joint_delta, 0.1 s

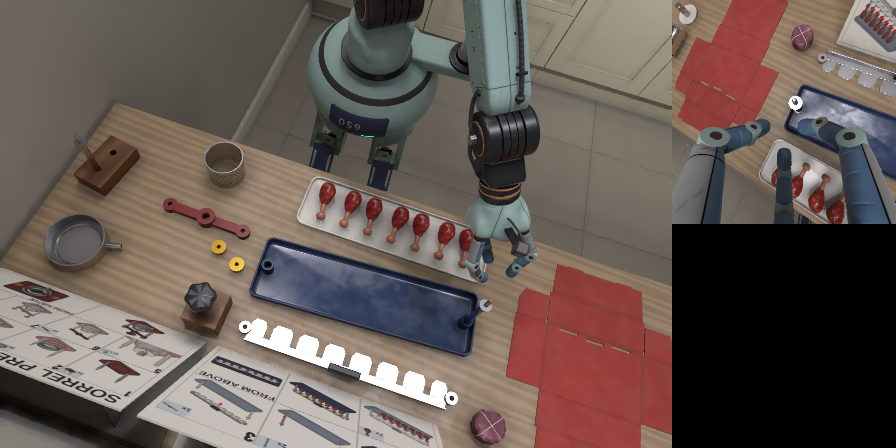R joints -32 15 112 7 19 123, 449 310 182, 35 33 -88, -8 -92 -38, 36, tips 0 -26 146, 23 13 146, -22 13 146. Torso joints 280. Base. Camera 826 71 910, -46 -5 -89, -27 96 9

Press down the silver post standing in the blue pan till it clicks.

R503548389467654545501t500499500i500500500m500500501 B500500500
